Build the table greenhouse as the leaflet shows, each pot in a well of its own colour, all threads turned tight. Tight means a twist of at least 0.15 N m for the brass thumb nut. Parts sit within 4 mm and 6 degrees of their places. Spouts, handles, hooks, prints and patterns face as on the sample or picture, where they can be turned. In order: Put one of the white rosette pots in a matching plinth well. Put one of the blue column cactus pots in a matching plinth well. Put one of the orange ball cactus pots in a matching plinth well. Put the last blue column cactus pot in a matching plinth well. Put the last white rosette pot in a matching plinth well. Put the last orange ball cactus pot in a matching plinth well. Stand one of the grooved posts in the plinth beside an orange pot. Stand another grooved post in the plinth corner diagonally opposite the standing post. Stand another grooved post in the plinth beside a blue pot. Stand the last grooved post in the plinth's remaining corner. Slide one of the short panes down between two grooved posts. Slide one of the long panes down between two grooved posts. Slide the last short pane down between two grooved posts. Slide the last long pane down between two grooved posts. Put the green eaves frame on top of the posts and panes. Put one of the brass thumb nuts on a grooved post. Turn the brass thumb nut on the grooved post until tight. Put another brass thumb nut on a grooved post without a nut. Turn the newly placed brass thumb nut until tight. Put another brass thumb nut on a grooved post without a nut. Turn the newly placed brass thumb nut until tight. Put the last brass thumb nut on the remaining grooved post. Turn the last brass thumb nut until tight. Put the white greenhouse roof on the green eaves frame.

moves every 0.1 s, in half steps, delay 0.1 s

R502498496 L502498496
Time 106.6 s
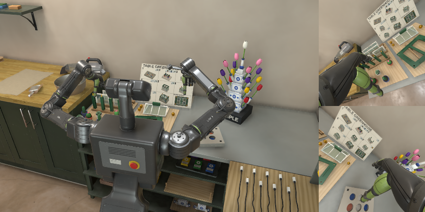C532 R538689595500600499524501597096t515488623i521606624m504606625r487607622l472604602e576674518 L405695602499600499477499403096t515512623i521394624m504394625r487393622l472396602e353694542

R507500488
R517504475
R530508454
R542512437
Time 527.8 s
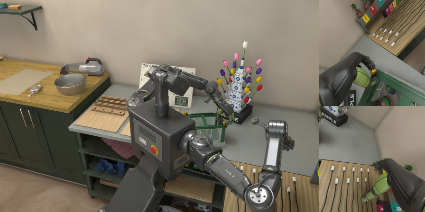C532 R628705471499600500574501567096t515488623i521606624m504606625r487607622l472604602e582685392 L590728561500600501409500542029t516475624i524431625m506431625r490460566l479461559e503666608

L497498497498430499500
L496498498500430500500e518484484
L497498501500426500500e527520492
L499498502498412499500
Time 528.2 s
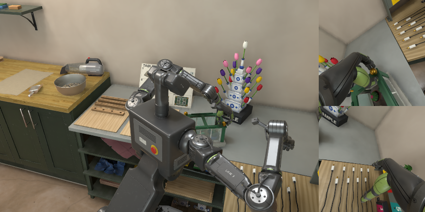C532 R628705471499600500574501567096t515488623i521606624m504606625r487607622l472604602e582685392 L590728560499600500401499490029t516475624i524431625m506431625r490460566l479461559e507661604

L499498502498402499500
L499496497501394498500
L499496497500394500500
L498496499500394500500e569494425
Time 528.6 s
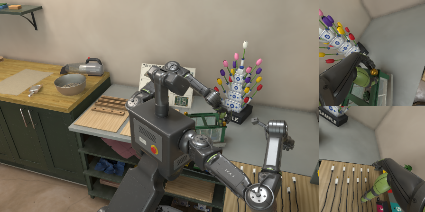C532 R628705472499600500574501567096t515488623i521606624m504606625r487607622l472604602e582685392 L590728560500600500427500431029t516475624i524431625m506431625r490460566l479461559e516660597

L499498502500396500500e566526437
L497498501500394500500e566562448
L496502500497402501500
L496502500499438502500
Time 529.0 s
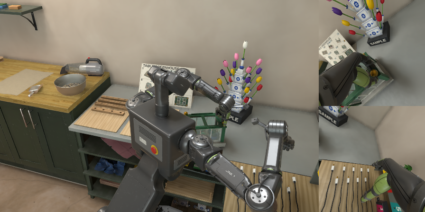C532 R628705471499600500574501567096t515488623i521606624m504606625r487607622l472604602e582685392 L591727560500600500496500400029t516475624i524431625m506431625r490460566l479461559e529665584

L497498501499478502500
L496498500500496500500
hold
L497498501
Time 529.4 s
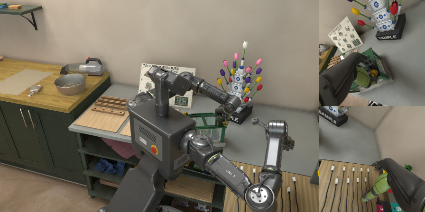C532 R628705472499600500574501567096t515488623i521606624m504606625r487607622l472604602e582685392 L590728560500600500515500401029t516475624i524431625m506431625r490460566l479461559e533669580

L500498500500502500500t499495500i500505500m500505500
L501498498500506500500
L500498496500518500500t500495500i500505500m500505500
L499498497500554500500t500496499m500501499
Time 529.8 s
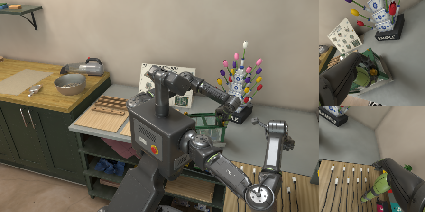C532 R629705472499600500574501567096t515488623i521606624m504606625r487607622l472604602e582685392 L591728560500600500512500401021t515471625i524436626m506436625r490460566l479461559e533669580

L496498498500588500500t501494498i500503499m500502499r500500497l500500498
L496498500500606500500
L496498500501608498500t500495499i499504499m500503500r500500497l500500497e440512574
L496496498501610498500r500500497
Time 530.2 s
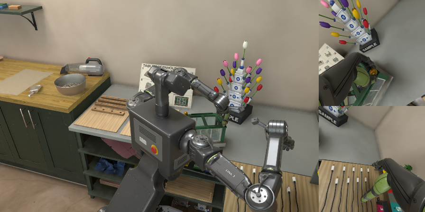C532 R628705472499600500574501567096t515488623i521606624m504606625r487607622l472604602e582685392 L591728560500600500440500420018t516469624i524436625m506437625r490460563l479461557e522668594

L498498499500608500500r500500497l500500498
L498498499500608500500i500503499m500501499l500499498e434520557
L498496499500604500500
L498496499500596500500r500499499l500499498
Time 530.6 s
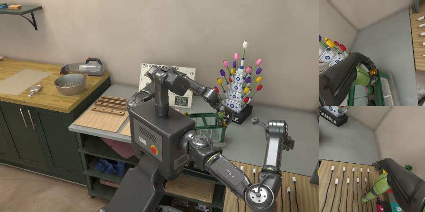C532 R628705472499600500574501567096t515488623i521606624m504606625r487607622l472604602e582685392 L591728559499600501401499487018t515470624i524437625m506437625r490460560l478460555e508672607

L500496500498586499500
L498496499498580499500
L497498501500582500500
L497498501500582500500e512530497
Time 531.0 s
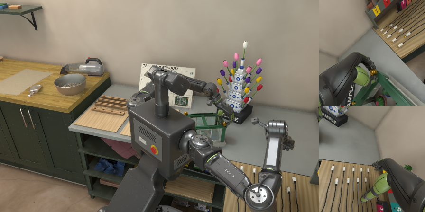C532 R629705472499600500574501567096t515488623i521606624m504606625r487607622l472604602e582685392 L591728559499600500412499547018t515470624i524437625m506437625r490459560l478459553e505680610

L497498501500584500500
L497498501501590498500
L497498501501596498500e560530462
L497498501500604500500
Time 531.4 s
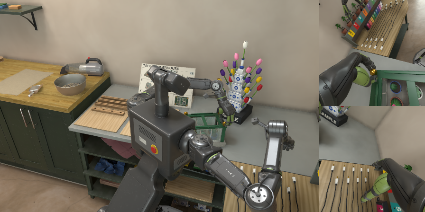C532 R628705472499600500574501567096t515488623i521606624m504606625r487607622l472604602e581685392 L591728560500600500459500591018t515470624i524437625m506437625r490459560l478459553e513687605

L498498499500608500500
Re499500502 L498498499500610500500e589486409
L496498498501598498500e577466411
Re502504501 L496496498503556499500
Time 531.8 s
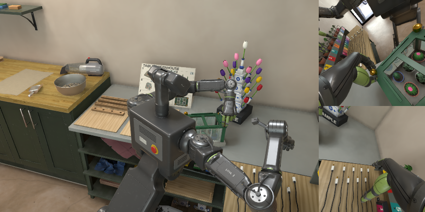C532 R629705472499600500574501567096t515488623i521606624m504606625r487607622l472604602e581685392 L591728560500600499527501596018t515470624i524437625m506437625r490459560l478459553e527687592

hold
Lt498494499r500499499
Lm500501500
Lt499496499i500502500
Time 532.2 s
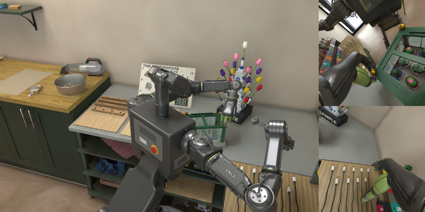C532 R628705472499600500574501567096t515488623i521606624m504606625r487607622l472604602e582685392 L591728560500600500542500591018t515470625i524437625m506437624r490458559l478459553e532684586

L497498501500494500500t501499500i500501500m500501500r500501501
L497498503500476500500t501502500i500499500m500499500
L497498503501440498500t501504500i500496500m500496500e455500559
L497498503501406498500t501504500i500496500
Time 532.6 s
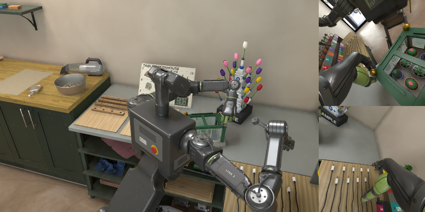C532 R629705471499600500574501567096t515488623i521606624m504606625r487607622l472604602e582685392 L592728560500600501521500598022t515472625i524435625m506436625r490459560l478459553e527684592

L495496502500392500500
L496498500498392499500m500498500r500500502l501501502e420480566
Re498498499 L497496497498398499500i500499500r500500503l500501504
L497496497498406499500r500500504
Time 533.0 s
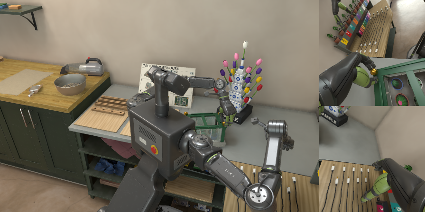C532 R628705472499600500574501567096t515488623i521606624m504606625r487607622l472604602e582686392 L591728560499600501454499589027t516475625i524433626m506433625r490459561l479460554e514683604

L497496497499416497500l500500503e460432513
L496500498499424497500t499500500r500500502
L496498498498428499500r500500502l500500502
L498496499498428499500l500500501
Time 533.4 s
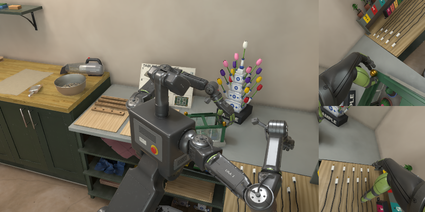C532 R628705472499600500574501567096t515488623i521606624m504606625r487607622l472604602e582685392 L591728559500600501411500546028t515475625i524432626m506432625r490459564l478460558e505669608

L498498499500430500500r500501501e509456478
L498498499500430500500l501501501e519494486
L497498501498418499500e531516487
L497498501498402499500
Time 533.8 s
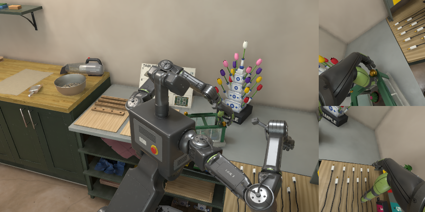C532 R628705471499600500574501567096t515488623i521606624m504606625r487607622l472604602e582685392 L591728559499600500400499495028t515475625i524432626m506432625r490460566l479461559e506661604

L500498500498392499500
L500498500500390500500
L498498499500390500500e572488422
L498498499500390500500e570512428
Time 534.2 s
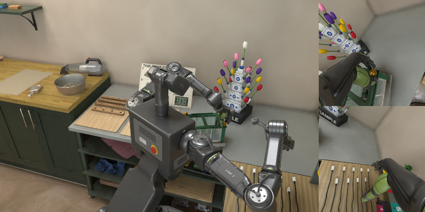C532 R629705471499600500574501567096t515488623i521606624m504606625r487607622l472604602e581685392 L591728559500600500441500419028t515475625i524432626m506432625r490460566l479461560e522659591

L497498501499390502500e569554440
L497500503499390502500
L496500500499418502500
L496498498499464502500
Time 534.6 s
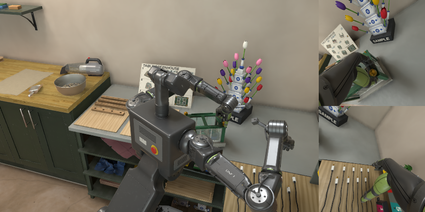C532 R629705472499600500574501567096t515488623i521606624m504606625r487607622l472604602e582685392 L592728560500600500506500400028t515475625i524432626m506432625r490460566l479461560e532667582

hold
L496498500500500500500
Lt500497500i500502500
L496498498500504500500t500494500i500506500m500504501
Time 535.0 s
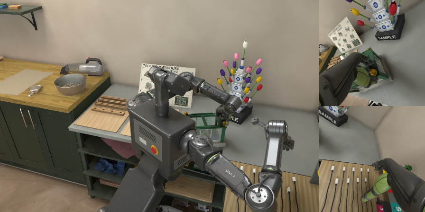C532 R628705472499600500574501567096t515488623i521606624m504606625r487607622l472604602e582685392 L591727560500600500515500401028t515474625i524432626m506432625r490460566l479461560e534669579

L496500500500510500500
L496500500500538500500m500505500
L496500500500576500500t500496499i499502499m500502499e468500549
L496498500501600498500t500498499m500503499
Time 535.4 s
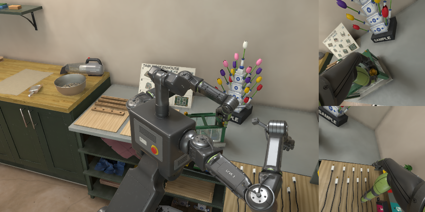C532 R629705471499600500574501567096t515488623i521606624m504606625r487607622l472604602e582685392 L591728559499600500494500400019t515470625i524437626m506436626r490460566l479461560e532668581

L496498500501608498500i499501500
L496498500500610500500i500501500
L497498501500608500500t500495499l500500499
L498498499500608500500t500493498i500502499r500500498l500500498
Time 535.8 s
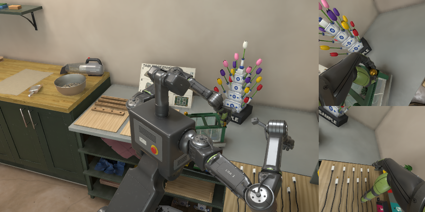C532 R628705472499600500574501567096t515488623i521606624m504606625r487607622l472604602e582685392 L591728559499600500418500443018t516470624i524437625m506436625r490460566l479461560e516670600

L498496499500606500500r500500497l501500497
L498496499500600500500i499503499m500503499
L497496501498590499500t499495499r500500497l500500497e465522526
R498498499 L499496502498584499500r500500497
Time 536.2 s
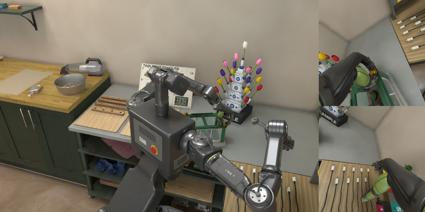C532 R628705472499600500574501567096t515488623i521606624m504606625r487607622l472604602e582685392 L590728559499600500401499513018t516469624i523437625m506436626r491460563l479461556e506675609

L499498502501580498500
L497498501501580498500r499499498l500499499
L497498501500584500500e522532490
L497498501500590500500
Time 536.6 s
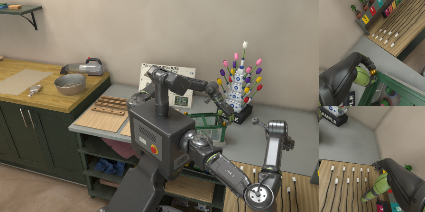C532 R629705471499600500574501567096t515488623i521606624m504606625r487607622l472604602e581685392 L591728559500600500421499561018t515469624i523437625m506436626r490460560l479461554e505681610

L497496501500594500500i500502500r500499499l500499499
L498496499500600500500
L498498499501606498500e581506437
L498498499501608498500
